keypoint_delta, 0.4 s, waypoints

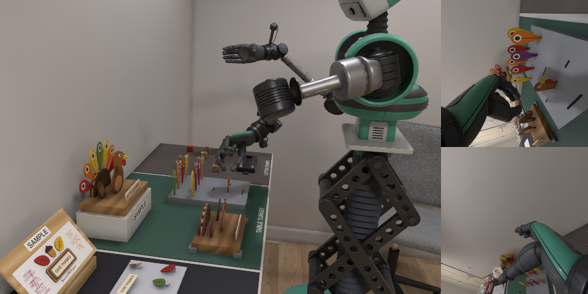R 80 131 1628, -37 1 -93, -93 5 37, 96, tips 15 -12 123, 21 106 124, 4 106 125, -13 107 122, -28 104 102. L 50 469 1266, -20 62 -76, 98 5 -21, 14, tips 15 -32 124, 23 -61 125, 6 -62 125, -10 -40 66, -22 -39 60. Base. Camera 589, 2 30 95, 100 -5 0

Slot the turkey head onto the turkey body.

R500500500 L506518539504501499496501502t499501499r500500500l500500500 B500500500
